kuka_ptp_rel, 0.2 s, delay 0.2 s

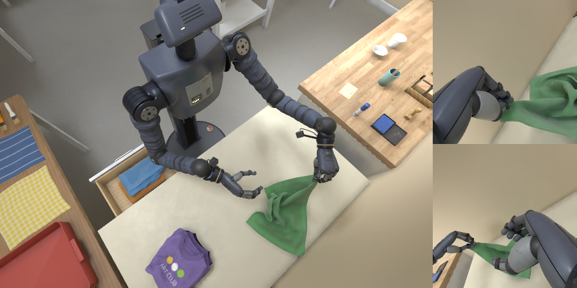R joints 7 10 -14 128 24 -51 76, 528 -49 1045, 37 90 -21, 92 -38 0, 45, tips 15 17 125, 21 77 125, 4 77 126, -12 78 122, -28 80 109. L joints 40 21 -13 89 -126 65 156, 677 161 1004, 35 -27 -90, -69 57 -45, 0, tips 13 -44 122, 21 -47 125, 2 -47 125, -12 -46 121, -28 -49 110. Torso joints 700. Base. Camera 557 -291 1839, -29 26 -92, 63 77 2

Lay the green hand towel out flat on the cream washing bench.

R: GRIP(44.8)
L: PTP_REL {A1 -4.42, A2 -0.52, A3 3.62, A4 2.12, A5 4.17, A6 -6.22, A7 -5.02}
